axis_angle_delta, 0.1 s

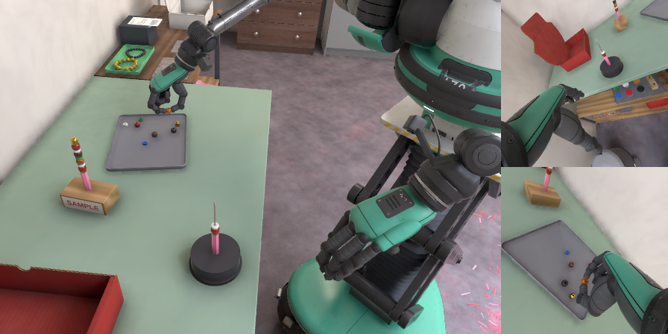R 350 -592 49, 0 1 -100, 91 -42 0, 3, tips 17 33 106, 18 59 108, 7 45 65, -10 41 58, -22 41 53. L 437 52 147, 1 -1 -100, -86 51 -1, 96, tips 15 12 123, 21 -106 124, 4 -106 125, -13 -107 122, -28 -104 102. Camera 829 191 617, -55 -54 -64, -72 69 5

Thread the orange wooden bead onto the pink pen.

right position: 2.6 5.9 2.1; rotation: -0.04 0.06 -1.00 7.0; gripper: 0.0; thumb: 0.0 0.4 -0.1; index: 0.0 -0.3 -0.2; middle: 0.0 0.0 0.0; ring: 0.0 0.1 -0.1; little: 0.0 0.1 -0.1
left position: 0.0 0.0 0.0
